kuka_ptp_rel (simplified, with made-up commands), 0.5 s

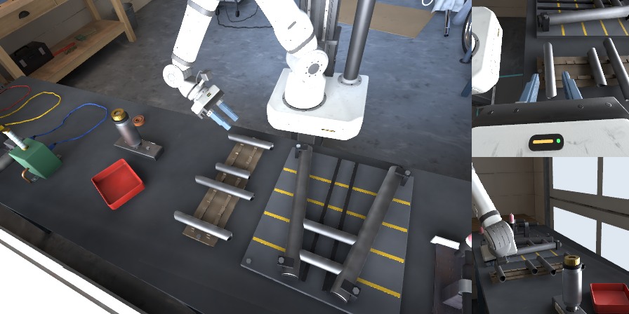R joints 55 23 123 -145 -79 -165, 338 -182 93, 15 78 -61, 99 -9 13, 41. Torso joints 430. Camera 914 143 696, -56 -32 -76, -35 93 -13

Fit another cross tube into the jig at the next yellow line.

PTP_REL {A1 -4.27, A2 -1.29, A3 5.11, A4 0.87, A5 9.33, A6 1.05}
